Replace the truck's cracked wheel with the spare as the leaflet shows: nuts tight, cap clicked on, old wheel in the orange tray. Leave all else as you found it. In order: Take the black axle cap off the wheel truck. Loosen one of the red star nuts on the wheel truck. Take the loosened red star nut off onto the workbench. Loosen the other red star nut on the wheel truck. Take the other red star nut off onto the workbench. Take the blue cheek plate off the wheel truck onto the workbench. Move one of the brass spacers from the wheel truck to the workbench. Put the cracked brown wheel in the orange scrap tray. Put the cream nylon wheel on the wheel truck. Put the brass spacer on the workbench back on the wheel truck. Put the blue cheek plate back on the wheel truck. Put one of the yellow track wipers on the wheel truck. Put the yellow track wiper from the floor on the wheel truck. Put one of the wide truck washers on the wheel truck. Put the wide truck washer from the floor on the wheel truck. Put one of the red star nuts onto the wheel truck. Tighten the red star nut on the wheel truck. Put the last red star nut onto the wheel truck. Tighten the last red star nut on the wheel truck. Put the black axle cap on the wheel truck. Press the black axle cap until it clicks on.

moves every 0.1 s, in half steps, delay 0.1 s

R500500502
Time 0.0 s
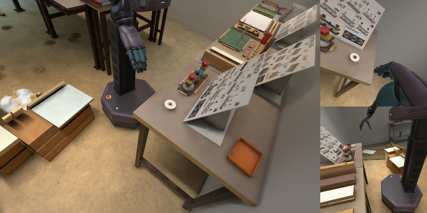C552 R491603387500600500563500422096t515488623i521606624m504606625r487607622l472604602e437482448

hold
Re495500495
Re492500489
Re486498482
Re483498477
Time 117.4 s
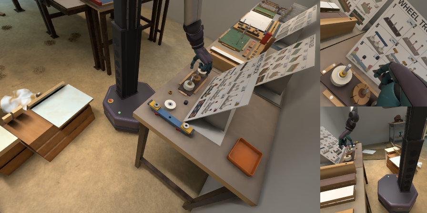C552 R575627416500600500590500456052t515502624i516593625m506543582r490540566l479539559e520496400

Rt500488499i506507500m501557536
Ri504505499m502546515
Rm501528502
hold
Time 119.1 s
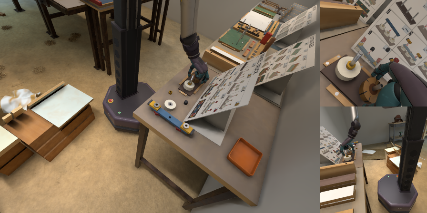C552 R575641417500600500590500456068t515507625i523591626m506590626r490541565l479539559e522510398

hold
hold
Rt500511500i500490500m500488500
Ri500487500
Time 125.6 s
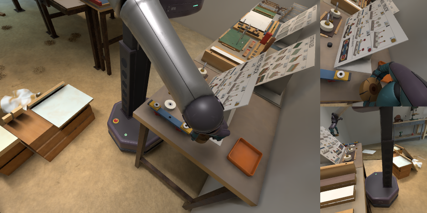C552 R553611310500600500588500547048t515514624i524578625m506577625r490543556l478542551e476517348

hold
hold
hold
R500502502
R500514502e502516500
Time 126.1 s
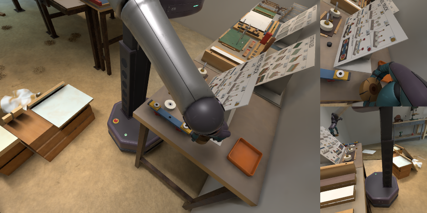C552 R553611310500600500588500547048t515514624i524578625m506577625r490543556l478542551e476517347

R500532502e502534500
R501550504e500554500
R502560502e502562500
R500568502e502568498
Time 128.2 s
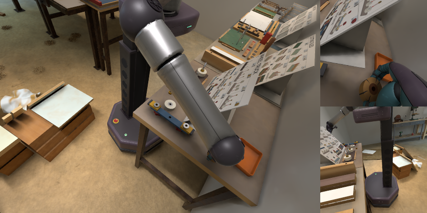C552 R577632301500600501588500547048t516514624i523578625m507577625r490543556l478542551e498542341

R601506499
R597508512
R594510524
R590512531
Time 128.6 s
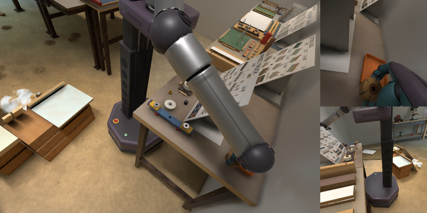C552 R594633299500600500588500548048t516514624i523578625m507577625r490543556l478542551e515546340

R586512535
R572510535e553518510
R555506528e537516509
R532502517
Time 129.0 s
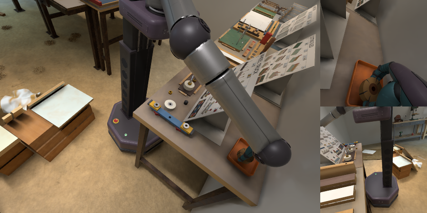C552 R609636304499600500588500548048t516514624i523578625m507577625r490543556l478542551e526549341

R515500508
hold
hold
hold
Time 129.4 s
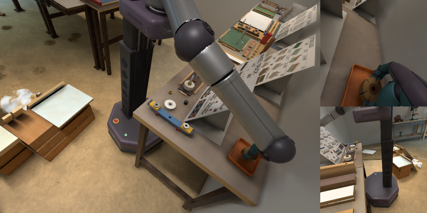C552 R614636306500600500588500548048t516514624i523578625m507577625r490543556l478542551e529550342

hold
hold
hold
R496496501
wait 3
R500512502
R502526502
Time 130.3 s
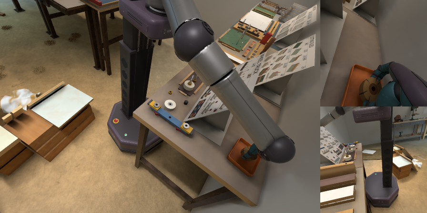C552 R613636306500600500588500548048t516514624i523578625m507577625r490543556l478542551e528550342

R501538504
R501538504
R499530504
R500520502
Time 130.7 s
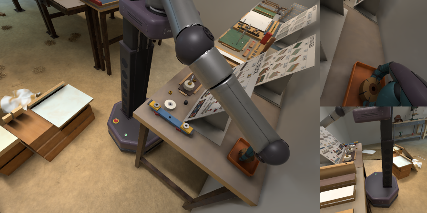C552 R614642306500600500588500548048t516514624i523578625m507577625r490543556l478542551e530554343

R498510502
hold
hold
hold
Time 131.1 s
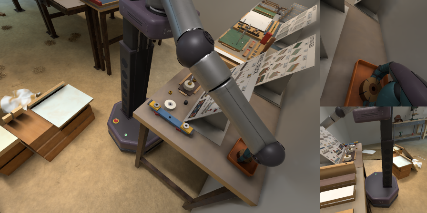C552 R614645306500600500588500548048t516514624i523578625m507577625r490543556l478542551e531556343

Rt500511499i499494500m500494499
Rt500499500i500499500m500499500
R500496502t500498500i500502500m500502500
Rt500497500i500504500m500504500
Rt500495500i500507500m500508500r500499502l500499501
Ri500505500r500497503l500500503
R498498502t500498500m500504500r500498506l500499503
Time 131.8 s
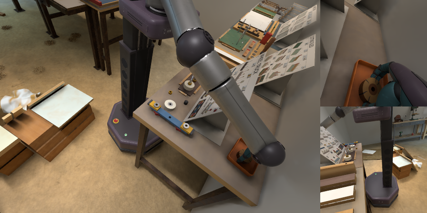C552 R614644307500600500588500548060t515509625i524584625m507584626r490542557l478541552e531556343

Rr500499504l501498506
R498494502
R498486502r500500502l500500503
R498474502r500500502l500500502
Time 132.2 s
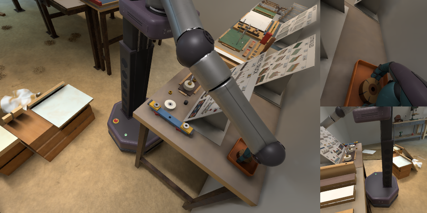C552 R614644307500600500588500548063t515508625i524585625m507586626r490540562l478539558e531556343

R498462502r500500502
R496454499r500500502
R490454497r500500502l501500501
R477462489r500500502
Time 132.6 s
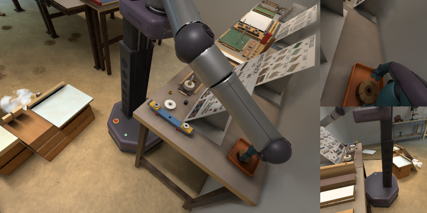C552 R614638306500600499588500548063t515508625i524585625m507586626r490540564l478539559e529552342

R458474482
R433484472
R410488465
R394488464
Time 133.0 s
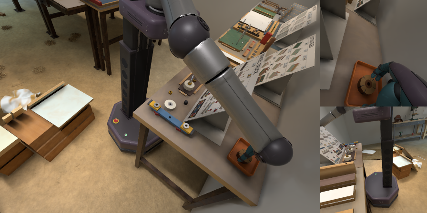C552 R606634303500600500588500548063t515508625i524585625m507586626r490540566l479539560e524548341

R385488473e414490494
R382490491e401488498
R381492509
R381494525
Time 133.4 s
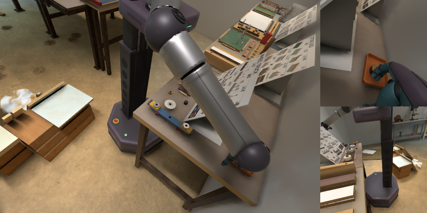C552 R587632299500600500588500548063t515508625i524585625m507586626r490540566l479539560e510545340

R379494537
R383496542
R387496542
R403498538
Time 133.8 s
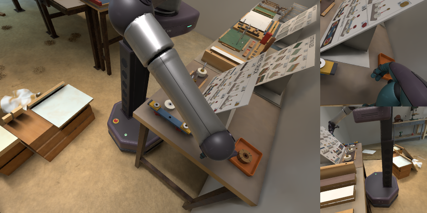C552 R566632305500600499588500548063t515508625i524585625m507586626r490540566l479539560e490540342

R423498529
R450498521
R474498512
hold
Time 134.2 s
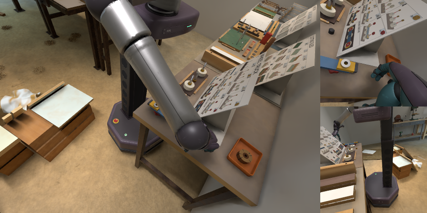C552 R554631309500600499588500548063t515508625i524585625m507586626r490540566l479539560e477537347

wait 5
R502498502
hold
hold
R500494502
R500482502e498490500
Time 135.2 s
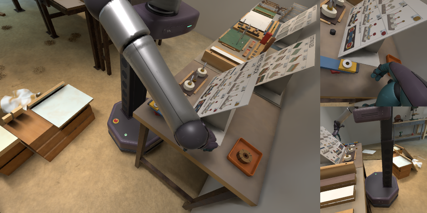C552 R554631310500600500588500548063t515508625i524585625m507586626r490540566l479539560e477536347

R500464502e498472500
R500448502e500452500
R500436502e500442500
R501434504e500440500
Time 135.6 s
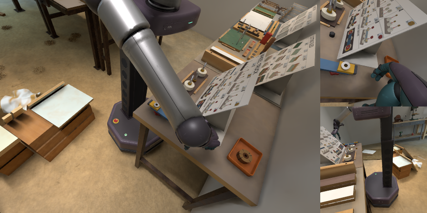C552 R554626309500600500588500548063t515508625i524585625m507586626r490540566l479539560e476532347

R501438504e500442500
R500442502e500444500
R500450502e502450498
R500464502
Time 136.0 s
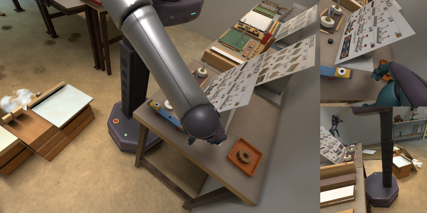C552 R554616310500600500588500548063t515508625i524585625m507586626r490540566l479539560e476522347

Re502482498
hold
hold
hold
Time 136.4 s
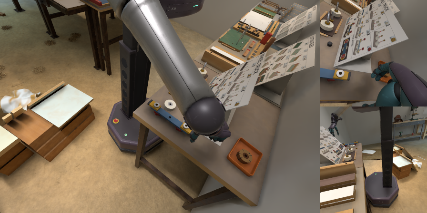C552 R554611309500600500588500548063t515508625i524585625m507586626r490540566l479539560e476517347

hold
hold
B494502500
B482506500
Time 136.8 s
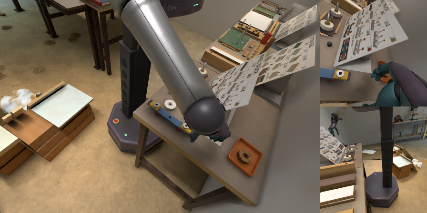C552 R554611309500600500588500548063t515508625i524585625m507586626r490540566l479539560e476517347

B469510500
B457514500
B448516499
B443518499
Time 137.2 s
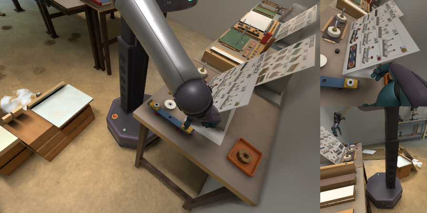C552 R548611324500600500588500548063t515508625i524585625m507586626r490540566l479539560e471517359

B441519500
B442519500
B447517500
B455515499
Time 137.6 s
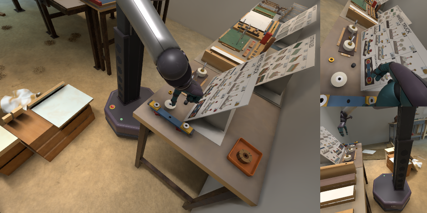C552 R538611348500600500588500548063t515508625i524585625m507586626r490540566l479539560e462517383

B465511500
B478507500
B491503500
hold
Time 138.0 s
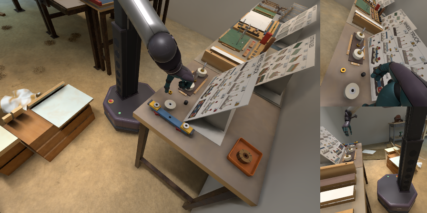C552 R533611361500600499588500548063t515508625i524585625m507586626r490540566l479539560e456517398

hold
hold
hold
hold
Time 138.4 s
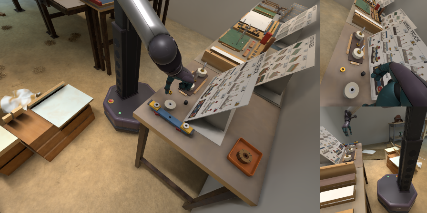C552 R534612360500600500588500548063t515508625i524585625m507586626r490540566l479539560e456517398

R499506506500516500500t500497500i500504500m500504500
R503520508500534500500
R504546515500552500500
R505572521500560498500
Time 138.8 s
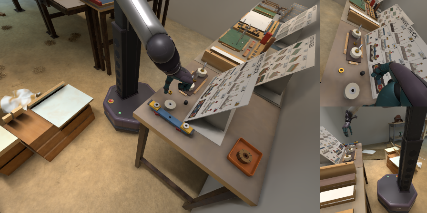C552 R534614361500600500593500537069t515505625i524589625m507589626r490540566l479539560e455517399

R506596525500564498500
R508604525498564498500
R507592519498558500500
R504568513498546500500
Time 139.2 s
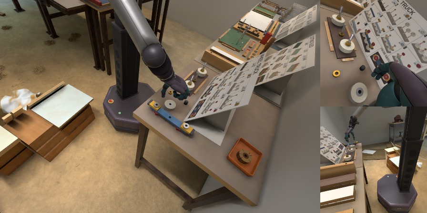C552 R535629365500600500600500501069t515505625i524589625m507590626r490540566l479539560e452521401

R501540508500528500500
hold
hold
hold
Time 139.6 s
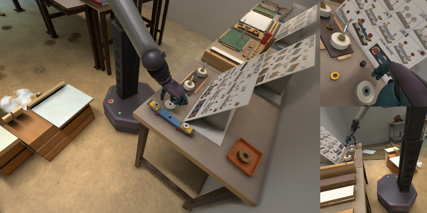C552 R535636366500600500599500485069t515505625i524589625m507590626r490540566l479539560e454524400

R500498502498500500500
hold
R500498502
hold
R502508502
R504524503
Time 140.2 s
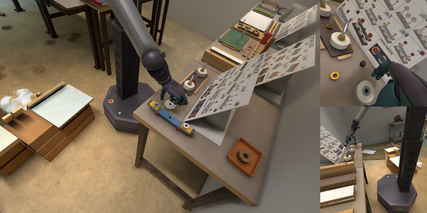C552 R535636366500600500599500485069t515505625i524589625m507590626r490540566l479539560e453524400

R504538503
R504542503
R502536502
R502526502
